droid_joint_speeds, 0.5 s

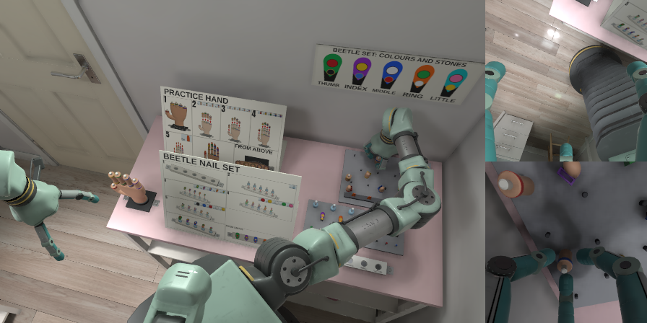R joints 125 112 -127 68 -129 95 36, 163 -772 33, 3 -4 -100, 23 97 -3, 29, tips 0 -23 146, 19 11 146, -20 11 147. L joints 121 26 -90 96 -104 125 -61, 442 99 397, 0 0 -100, 0 -100 0, 142, tips 0 82 147, 71 -41 147, -71 -41 147. Torso joints 370. Base. Camera -84 -89 1149, 43 -25 -87, -63 -77 -8

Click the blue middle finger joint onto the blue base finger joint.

[-0.01, 0.00, 0.01, -0.02, 0.00, 0.00, -0.02, 0.84, 0.000, 0.008, 0.000, -0.006, -0.004, 0.001, 0.008, -0.005, 0.000, 0.00, 0.00, 0.00, 0.00, 0.00, 0.00, 0.00, 0.00, 0.000, 0.000, 0.000, 0.000, 0.000, 0.000, 0.000, 0.000, 0.000, 0.000, 0.000, 0.000, 0.000]
